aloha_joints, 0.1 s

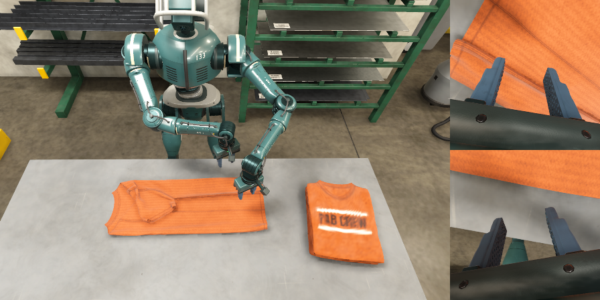R joints 65 -16 -81 67 61 -93 54, 393 166 911, 2 0 -100, 43 -90 0, 48. L joints 74 37 -84 71 80 -82 -120, 557 247 910, 0 -1 -100, 43 -90 1, 48. Torso joints 454. Base. Camera 1159 108 1974, -62 4 -79, 3 100 3
[1.298, 0.648, -1.474, 1.245, 1.392, -1.431, -2.101, 0.44, 1.138, -0.274, -1.422, 1.161, 1.065, -1.629, 0.946, 0.44, 0.454, 0.000, 0.000, 0.000]

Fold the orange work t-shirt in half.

[1.297, 0.649, -1.474, 1.245, 1.393, -1.430, -2.102, 0.44, 1.138, -0.275, -1.422, 1.159, 1.066, -1.629, 0.945, 0.44, 0.454, 0.000, 0.003, -0.006]
